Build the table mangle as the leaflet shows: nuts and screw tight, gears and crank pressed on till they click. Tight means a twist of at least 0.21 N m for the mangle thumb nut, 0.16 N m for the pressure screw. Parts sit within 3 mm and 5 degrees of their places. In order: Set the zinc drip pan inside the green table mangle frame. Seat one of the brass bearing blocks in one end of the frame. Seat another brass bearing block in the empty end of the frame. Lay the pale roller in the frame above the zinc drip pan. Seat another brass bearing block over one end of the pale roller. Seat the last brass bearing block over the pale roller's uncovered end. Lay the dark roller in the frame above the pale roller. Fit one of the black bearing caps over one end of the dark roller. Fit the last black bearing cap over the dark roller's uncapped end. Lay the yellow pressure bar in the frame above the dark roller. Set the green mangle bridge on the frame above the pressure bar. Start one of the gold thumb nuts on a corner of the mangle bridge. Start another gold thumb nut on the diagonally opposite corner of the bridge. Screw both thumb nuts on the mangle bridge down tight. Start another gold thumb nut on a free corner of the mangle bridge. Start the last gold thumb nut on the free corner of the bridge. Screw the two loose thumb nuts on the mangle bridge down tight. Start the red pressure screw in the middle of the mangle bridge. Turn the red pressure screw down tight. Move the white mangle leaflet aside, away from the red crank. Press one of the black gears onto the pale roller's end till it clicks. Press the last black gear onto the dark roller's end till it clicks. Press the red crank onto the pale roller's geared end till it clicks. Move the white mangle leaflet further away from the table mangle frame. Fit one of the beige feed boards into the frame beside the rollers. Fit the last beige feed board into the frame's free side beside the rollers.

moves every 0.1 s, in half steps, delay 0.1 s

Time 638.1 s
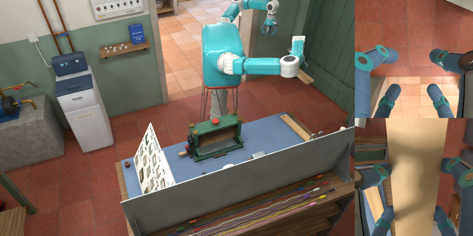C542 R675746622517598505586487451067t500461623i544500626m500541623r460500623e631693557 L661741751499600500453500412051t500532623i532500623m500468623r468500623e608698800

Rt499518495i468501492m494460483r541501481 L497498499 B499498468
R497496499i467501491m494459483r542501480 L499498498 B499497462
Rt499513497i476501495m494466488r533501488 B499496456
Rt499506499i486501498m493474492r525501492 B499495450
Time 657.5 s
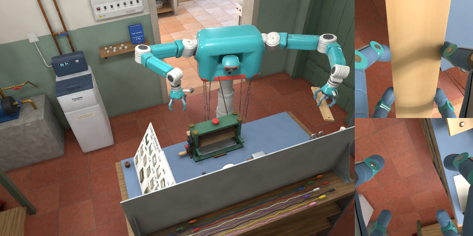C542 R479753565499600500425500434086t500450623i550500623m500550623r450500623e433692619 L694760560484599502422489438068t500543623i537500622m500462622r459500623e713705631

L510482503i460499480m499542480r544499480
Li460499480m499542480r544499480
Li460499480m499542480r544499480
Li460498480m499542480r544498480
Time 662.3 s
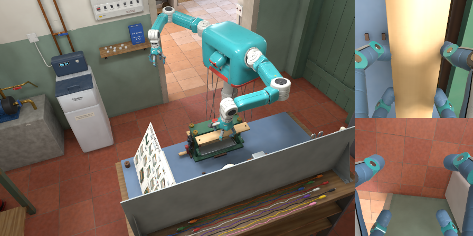C542 R443753697500600500406500534086t500450623i550500623m500550623r450500623e469692764 L544758505494598516410488541068t500543623i537500622m500462622r459500623e612704524

R503498509500502500500 L499588509500504500500i461496481m497542480r544496480
L503582516i461496481m497542480r544496480
R504496505 L508570510i461496481m497542480r544496480
R500498494500498500500 L509546501i461496481m497542480r544496480
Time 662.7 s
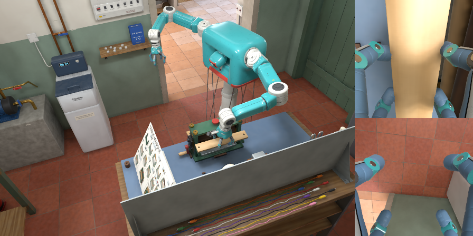C542 R445753701500600500407500537086t500450623i550500623m500550623r450500623e471692766 L541776508495598517411488544068t500543623i537500622m500462622r459500623e611710523

R498498494 L504518501i461496481m497542480r544496480
Li461496481m497542480r544496480
R503496501 L505494502i461496481m497542480r544496480
Li461496481m497542480r544496480
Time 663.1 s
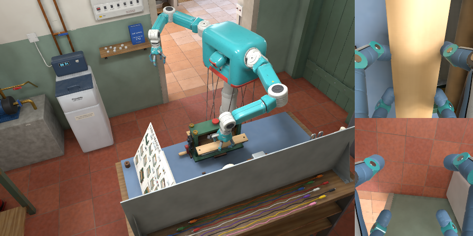C542 R444753700500600500407500536086t500450623i550500623m500550623r450500623e471692766 L542781508494598517411487545068t500543623i537500622m500462622r459500623e612712523

L504496499i461496481m497542480r544496480
Li461496481m497542480r544496480
R501498502 Li461496481m497542480r544496480
Li461496481m497542480r544496480
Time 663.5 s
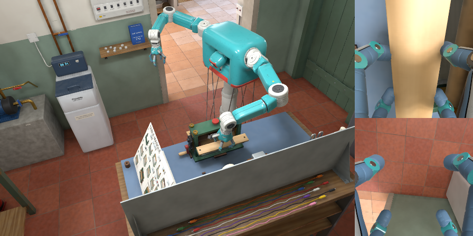C542 R444753700500600501407500536086t500450623i550500623m500550623r450500623e471692766 L542781508494598517411487544068t500543623i537500622m500462622r459500623e612712523

L501498504i461496481m497542480r544496480
L496504520500498500500i461496481m497542480r544496480
L494510536i461496481m497542480r544496480
L494516532498498501500i461496481m497542480r544496479
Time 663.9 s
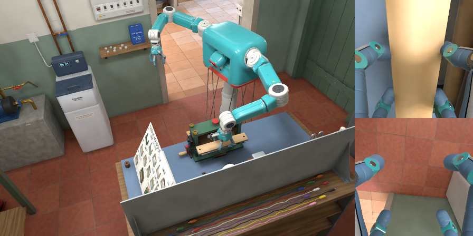C542 R444753700500600501407500536086t500450623i550500623m500550623r450500623e471692766 L542782510494598517411488544068t500543623i537500622m500462622r459500623e612712523

L496516520i461496481m497542480r544496479
L499510509500498500500i461496481m497542480r544496479
Li461496481m497542480r544496479
Li461496481m497542480r544496479
